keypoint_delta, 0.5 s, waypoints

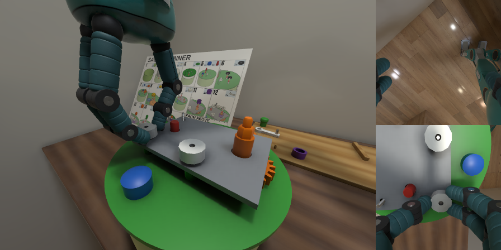R -49 62 140, 0 100 -1, -59 -1 -80, 15, tips 0 -16 144, 12 16 146, -12 16 146. L -437 -87 -72, -1 100 1, 97 0 23, 112, tips 0 65 146, 12 -64 147, -12 -64 147. Base. Head -14 24. Camera 216, 0 41 91, 100 0 0

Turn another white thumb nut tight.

R501502500496500478499500523t500516493i500487495m500486495 L500500501t500501500i500500500m500500500 B500500500
